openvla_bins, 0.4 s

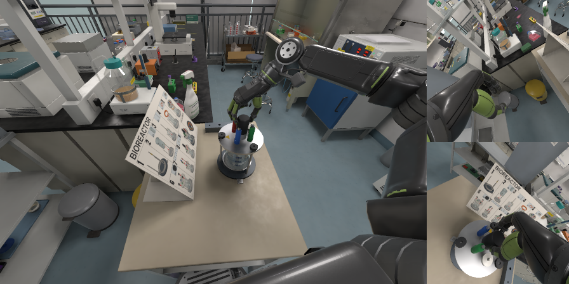R 105 -77 528, 1 71 70, -100 7 -5, 33, tips 14 22 124, 23 70 125, 5 71 125, -10 43 56, -22 42 51. L -476 -42 255, -1 69 72, 25 70 -67, 32, tips 15 -23 124, 21 -71 125, 4 -70 125, -12 -71 121, -27 -72 109. Base. Head -15 46. Camera 580, 0 -69 -72

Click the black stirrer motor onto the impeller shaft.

128 130 129 128 128 128 102 123 91 143 130 149 134 128 148 135 128 128 128 128 128 128 128 128 128 128 128 128 85 128 128 128 128 128 128 128 128 128 128 128 128 128 128 128 128 128 128 128 128
